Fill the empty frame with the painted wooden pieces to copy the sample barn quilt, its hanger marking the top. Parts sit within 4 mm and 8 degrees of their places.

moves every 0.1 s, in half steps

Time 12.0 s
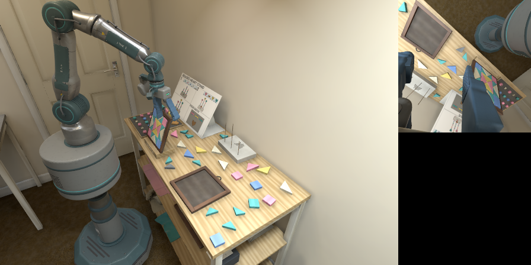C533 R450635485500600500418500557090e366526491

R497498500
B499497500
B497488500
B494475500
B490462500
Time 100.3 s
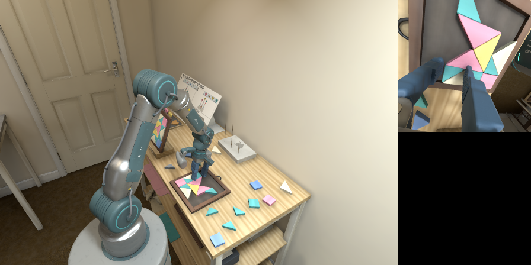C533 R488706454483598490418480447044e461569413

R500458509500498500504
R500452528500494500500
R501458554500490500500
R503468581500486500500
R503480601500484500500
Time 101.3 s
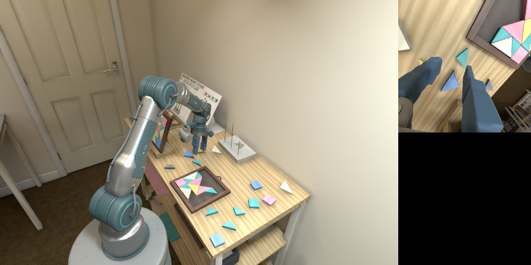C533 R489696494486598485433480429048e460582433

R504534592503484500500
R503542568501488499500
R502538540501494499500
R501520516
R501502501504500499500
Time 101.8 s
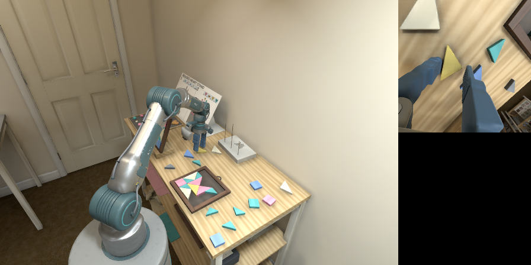C533 R490705510488598484439480423048e462595445

hold
hold
hold
hold
R500510500
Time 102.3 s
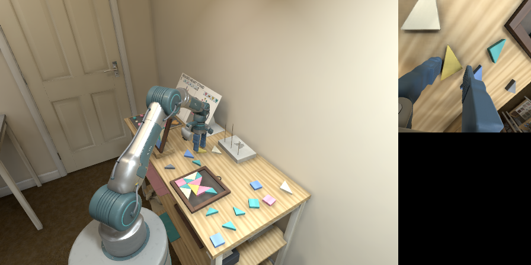C533 R490705510488598485439481423048e462594445

R500520500
R500520497
R500510497
hold
hold
R500496497500500500488
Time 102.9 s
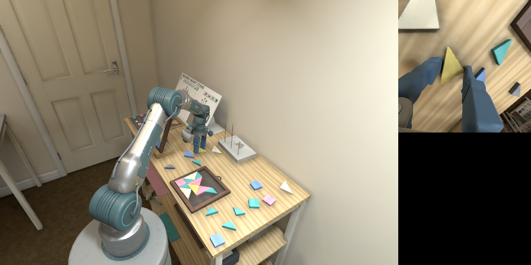C533 R490709510488598485439481423048e463596446

hold
hold
hold
R499494499
R499478499500500500494
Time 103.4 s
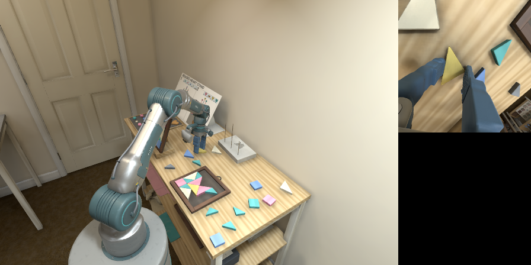C533 R490709510488598485439481423041e463596446

R499462496
R501460477500502500500
R503468458500506500500
R504476429500510500500
R506480408500512500500
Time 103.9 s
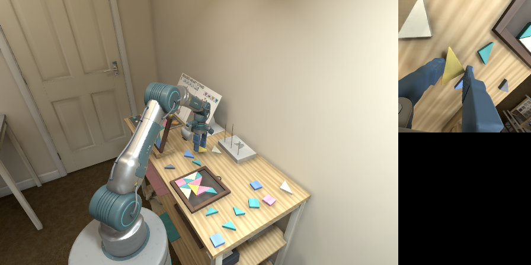C533 R490701503488598486436481425041e462588439

R508484390500514500500
R509486381499516501500
R509490378499518501500
R506492379499518501500
R507496380497516500500
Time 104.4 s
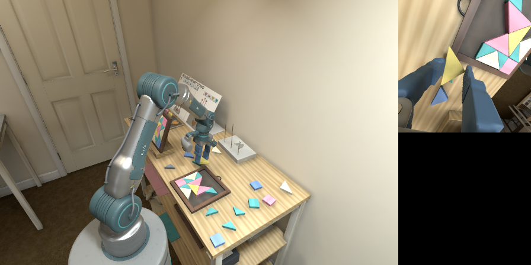C533 R493699477486598488427481434041e461573421

R507500381497516500500
R507504386498516499500
R506508397498514499500
R505512420498510499500
R503514443498508499500
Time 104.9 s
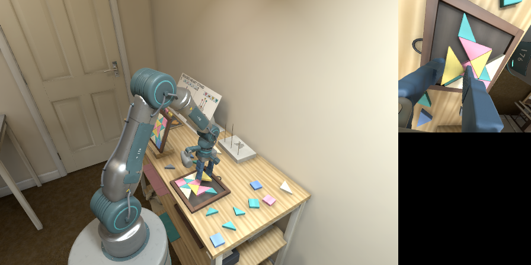C533 R495700447484598490418481445041e462566407

R502510469
R500502488
hold
hold
hold
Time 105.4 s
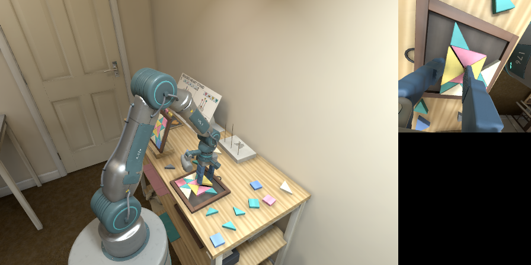C533 R495702443484598490417481447041e462566406

R498512499499500502500
R498524499
R497522501499500502500
R494510499
R494502499
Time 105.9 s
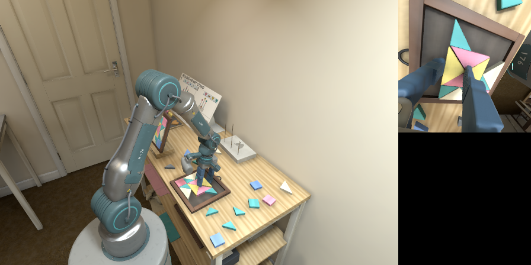C533 R494706443483598489418480447041e464568409

hold
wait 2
R498498499500500500510
R498498499500500500505
hold
hold
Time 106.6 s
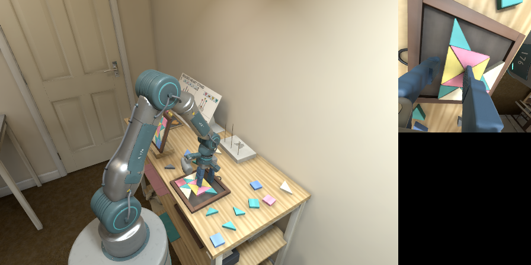C533 R494706443483598489418480447046e464568409

R498488499
R498470499
R507458495
R525456489500498500500
R550460480500496500503
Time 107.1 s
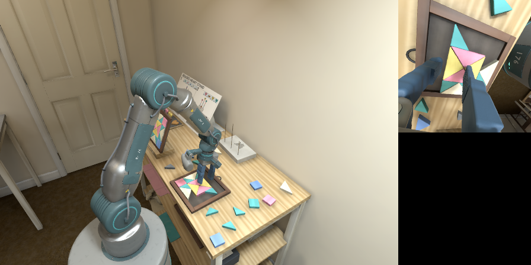C533 R496699442483598489418480447046e462565405

R575468474500496500500
R594476467500494500500
R604482462500494500500
R608488461498494499500
R610492460499494497500
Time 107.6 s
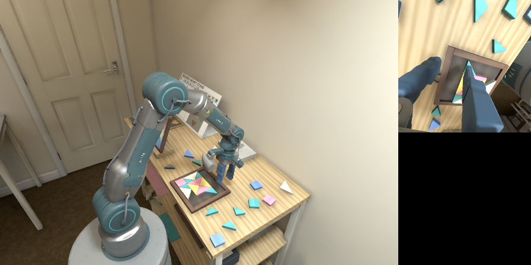C533 R520694435483598489421480443049e472568401

R610498461499492497500
R610504460499492497500
R609512460499494497500
R610516462500494497500
R605520462500494497500
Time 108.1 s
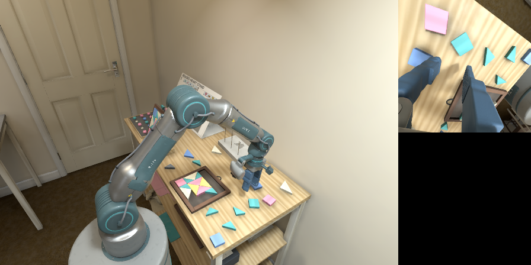C533 R546695426484598488424480439049e488579399

R600526464500494497500
R584532470500494497500
R562538477
R538532487500496497500
R515516494
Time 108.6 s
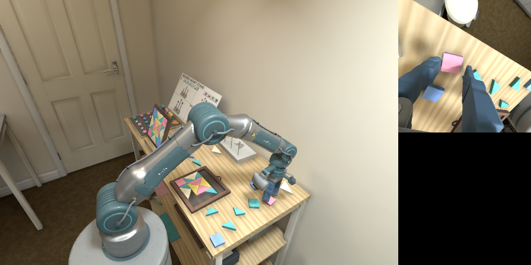C533 R569704418485598487427480435049e502592398

R502502501
hold
R497498500
hold
hold
R496496502
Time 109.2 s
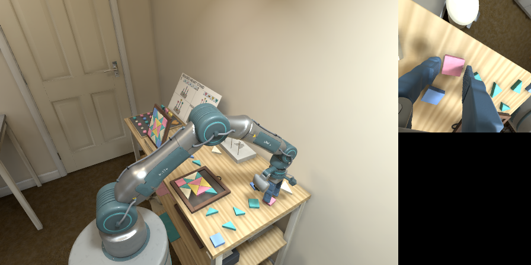C533 R569705418486598487427481435049e502592398

hold
hold
hold
R497510497
R496522499
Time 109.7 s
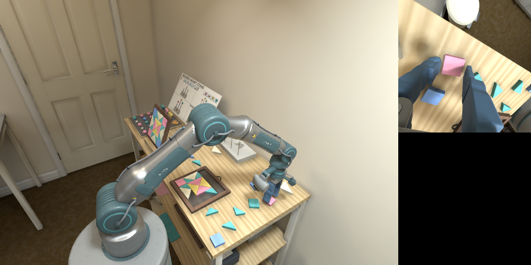C533 R569706418486598487427481435049e502592398

R496522499
R497510500
hold
R498498499500502500488
hold
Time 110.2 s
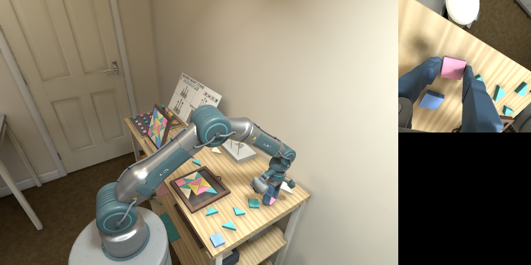C533 R569709418485598487426481435044e503594398

hold
hold
R497494500
R497478500500500500494
R493460502500496500500
R474454507500480500500
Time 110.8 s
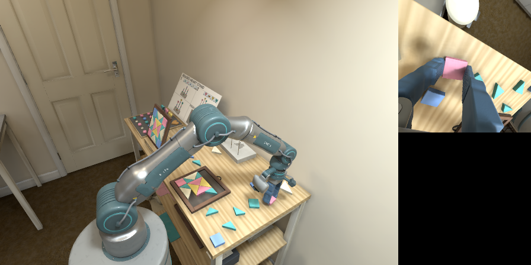C533 R569705418485598487427481435042e502592398

R448462514500458500500
R415472524500432500500
R393478533500412500500
R381484537500404500500
R380490536498402501500
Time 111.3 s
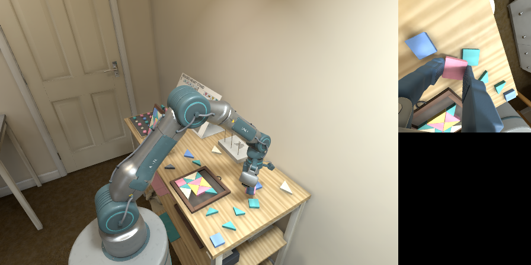C533 R548699425496598481478481404042e484577401

R381498536499402502500
R385504536500404502500
R403512531502420502500
R429518521502442500500
R463514511502470501500
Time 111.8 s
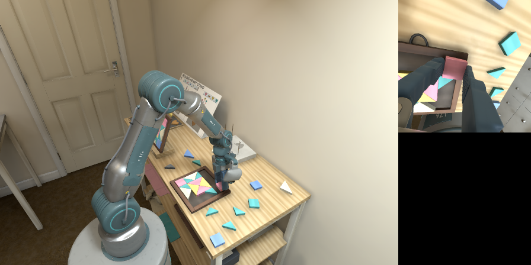C533 R523701432509598483546480413042e467567404

R487504504
hold
R498496499500500500500
hold
R498500499
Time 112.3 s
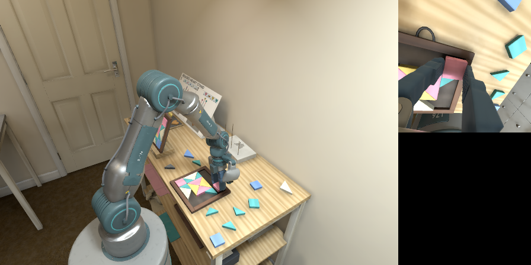C533 R521702433510598484553481418042e466567404

R498508499498500499500
R496514500
R493512500
R494506499
R496504500
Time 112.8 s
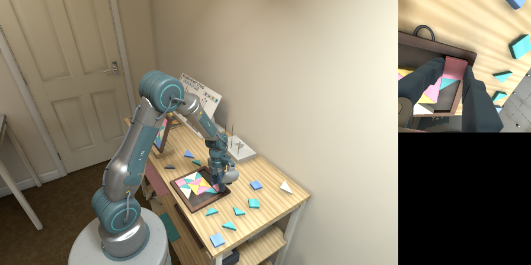C533 R520705433511598483553480418042e467568405

R498508499
R498510499
R498510499
hold
hold
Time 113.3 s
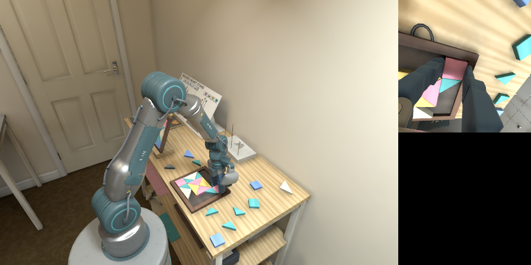C533 R520707433511598483553480418042e469569406

hold
R498498499500500500510
R498498499500500500504
hold
hold
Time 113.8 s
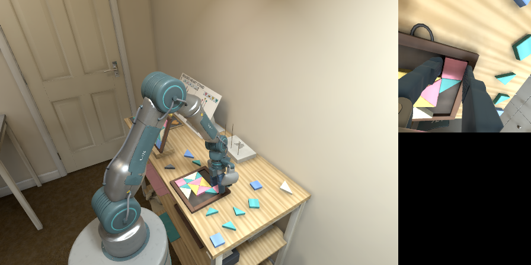C533 R520707433511598483553480418046e469569406

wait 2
R498488499
R498472499
R502454488498512499488
R511444469498532499500
R522452442496560498500
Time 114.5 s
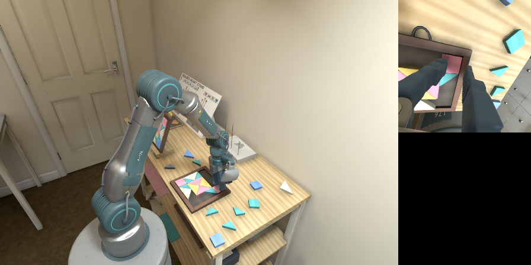C533 R521700431509598482545479413034e466566402

R533468416496586498500
R539492401494604500500
R542510397494610501500
R536530406494598502500
R526546427494576502500
